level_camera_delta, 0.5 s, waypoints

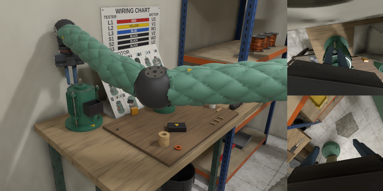R 900 163 1300, 0 100 0, 96 0 29, 110. L -303 323 943, 1 100 0, 91 0 42, 16. Base. Camera 1296, 0 38 93, 100 0 0

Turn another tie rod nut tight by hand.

R500500500500500500500 L496500496500402500500 B500500500
